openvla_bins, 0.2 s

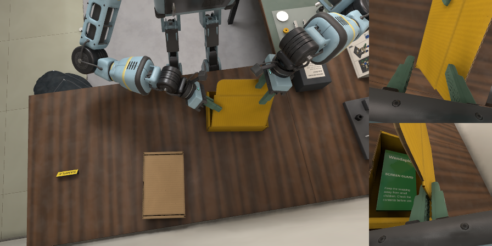R 120 -58 908, 82 41 40, 6 64 -77, 6. L 248 -96 806, -18 46 87, -6 -89 45, 51. Base. Camera 1008, 1 -26 -96

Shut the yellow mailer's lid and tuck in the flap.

128 128 128 128 128 128 0 97 125 129 138 152 125 117 128 128 128
